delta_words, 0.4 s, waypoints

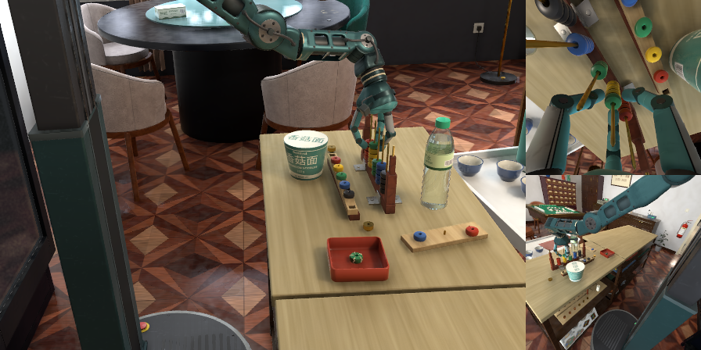R 262 599 1324, 0 100 0, -53 0 85, 31, tips 0 -24 152, 21 12 152, -20 12 152. Base. Camera 1492, -2 46 89, 100 4 0

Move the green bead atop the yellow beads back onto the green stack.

R right 0 tipaway 0 close 8t500504500i496498500m504498500 B500500500
